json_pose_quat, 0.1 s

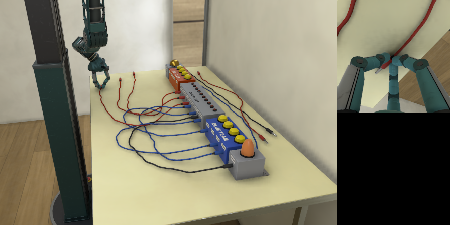R 48 275 798, 0 0 -100, -100 -7 0, 4, tips 0 -17 152, 4 2 149, -7 4 149. Base. Camera 123 -1321 1417, 17 88 -45, 98 -19 -1
{"arm": {"position": [0.048, 0.275, 0.798], "rotation": [0.000, -0.730, 0.683, 0.000], "gripper": 0.004, "thumb": [0.000, -0.017, 0.152], "index": [0.004, 0.002, 0.149], "middle": [-0.007, 0.004, 0.149]}, "base": [0.000, 0.000, 0.000]}

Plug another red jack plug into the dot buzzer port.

{"arm": {"position": [0.060, 0.270, 0.819], "rotation": [0.000, -0.706, 0.708, 0.000], "gripper": 0.025, "thumb": [0.000, 0.014, 0.133], "index": [-0.023, -0.013, 0.123], "middle": [0.019, -0.011, 0.125]}}
